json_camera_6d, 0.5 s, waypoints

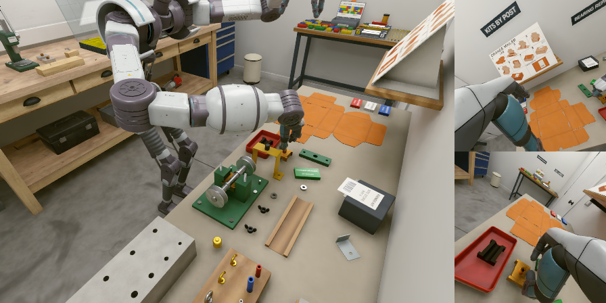R 239 -25 984, 0 78 62, 61 -50 62, 13, tips 24 35 133, 26 82 135, 8 54 93. L 292 -570 1022, 0 78 62, -91 -26 32, 119, tips 22 14 152, 30 -130 154, 6 -130 154. Base. Camera 656, 0 -78 -63
{"right": {"position": [0.239, -0.025, 0.984], "rotation": [-0.796, -0.374, 0.476, 0.606, -0.496, 0.622], "gripper": 0.013, "thumb": [0.024, 0.035, 0.133], "index": [0.026, 0.082, 0.135], "middle": [0.008, 0.054, 0.093]}, "left": {"position": [0.292, -0.570, 1.022], "rotation": [-0.418, 0.564, -0.712, -0.908, -0.264, 0.325], "gripper": 0.119, "thumb": [0.022, 0.014, 0.152], "index": [0.030, -0.130, 0.154], "middle": [0.006, -0.130, 0.154]}, "base": [0.000, 0.000, 0.000]}

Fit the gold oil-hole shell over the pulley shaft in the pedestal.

{"right": {"position": [0.235, 0.003, 1.010], "rotation": [-0.796, -0.374, 0.477, 0.606, -0.497, 0.622], "gripper": 0.013, "thumb": [0.024, 0.034, 0.133], "index": [0.026, 0.081, 0.135], "middle": [0.009, 0.054, 0.093]}, "left": {"position": [0.292, -0.570, 1.022], "rotation": [-0.418, 0.564, -0.712, -0.908, -0.263, 0.325], "gripper": 0.119, "thumb": [0.022, 0.014, 0.152], "index": [0.030, -0.130, 0.154], "middle": [0.006, -0.130, 0.154]}, "base": [0.000, 0.000, 0.000]}
